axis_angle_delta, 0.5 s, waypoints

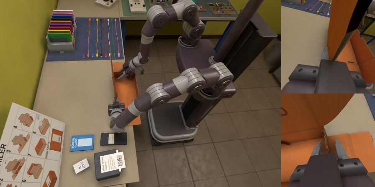R 510 -117 790, 67 1 -74, 2 -100 1, 46. L 546 93 810, -3 -92 -40, -100 2 3, 4. Base. Camera 560 641 1709, -16 -54 -83, -99 14 10

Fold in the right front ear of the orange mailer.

right position: -0.2 0.0 0.2; rotation: -0.05 -1.00 0.07 0.5; gripper: 1.9
left position: 0.0 0.0 -0.1; rotation: 0.97 -0.25 -0.02 1.1; gripper: 0.2
base: 0.0 0.0 0.0
